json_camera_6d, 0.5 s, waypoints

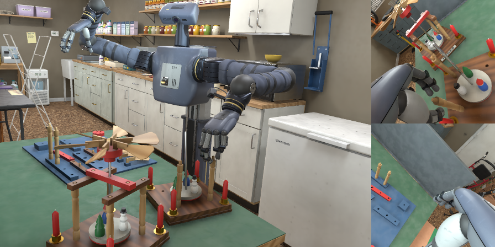R -463 -319 1392, -5 97 24, -66 15 -74, 96, tips 15 -12 123, 21 106 124, 4 106 125, -13 107 122, -28 104 102. L 77 94 911, -4 98 19, 69 -11 71, 29, tips 15 -25 124, 24 -69 125, 7 -68 126, -10 -40 64, -22 -39 59. Base. Camera 466, 5 -97 -24
{"right": {"position": [-0.463, -0.319, 1.392], "rotation": [0.753, 0.199, -0.627, -0.656, 0.150, -0.740], "gripper": 0.096, "thumb": [0.015, -0.012, 0.123], "index": [0.021, 0.106, 0.124], "middle": [0.004, 0.106, 0.125], "ring": [-0.013, 0.107, 0.122], "little": [-0.028, 0.104, 0.102]}, "left": {"position": [0.077, 0.094, 0.911], "rotation": [-0.722, -0.157, 0.674, 0.691, -0.114, 0.714], "gripper": 0.029, "thumb": [0.015, -0.025, 0.124], "index": [0.024, -0.069, 0.125], "middle": [0.007, -0.068, 0.126], "ring": [-0.010, -0.040, 0.064], "little": [-0.022, -0.039, 0.059]}, "base": [0.000, 0.000, 0.000]}

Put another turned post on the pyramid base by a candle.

{"right": {"position": [-0.463, -0.319, 1.392], "rotation": [0.753, 0.199, -0.627, -0.656, 0.150, -0.740], "gripper": 0.096, "thumb": [0.015, -0.012, 0.123], "index": [0.021, 0.106, 0.124], "middle": [0.004, 0.106, 0.125], "ring": [-0.013, 0.107, 0.122], "little": [-0.028, 0.104, 0.102]}, "left": {"position": [0.053, 0.006, 0.898], "rotation": [-0.622, -0.181, 0.762, 0.782, -0.086, 0.618], "gripper": 0.029, "thumb": [0.015, -0.025, 0.124], "index": [0.024, -0.069, 0.125], "middle": [0.006, -0.069, 0.126], "ring": [-0.010, -0.040, 0.066], "little": [-0.021, -0.039, 0.060]}, "base": [0.000, 0.000, 0.000]}
